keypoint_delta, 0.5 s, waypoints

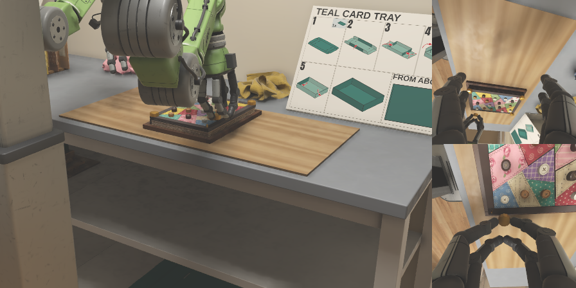R 14 404 1231, 14 99 -8, 55 -1 84, 18, tips 18 -16 146, 18 18 146, -18 5 147, -18 -8 147. L -222 342 1479, 29 95 -11, 38 0 93, 126, tips 18 72 147, 18 -74 147, -18 -74 147, -18 74 147. Base. Camera 476, 0 37 93, 100 0 0

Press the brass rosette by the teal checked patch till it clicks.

R479501487507501511491501486t500503499i500496499m500496499r500503499 L470502489467496535562497514t500503500i500500500m500500500r500500500 B500500500
